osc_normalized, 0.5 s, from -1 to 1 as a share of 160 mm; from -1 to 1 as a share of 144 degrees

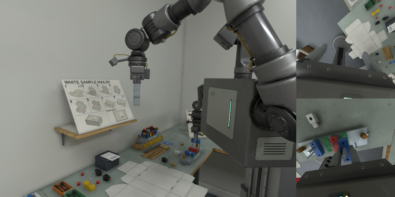R -38 -665 115, 0 1 -100, -64 -77 0, 25. L 456 9 523, 0 0 -100, 0 -100 0, 110. Camera 467 640 605, -8 -99 -12, -100 8 3

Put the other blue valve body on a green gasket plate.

[-0.006, -0.004, -0.216, 0.000, 0.000, 0.000, 0.65, -0.001, -0.001, 0.000, 0.000, 0.000, 0.000, -1.00]
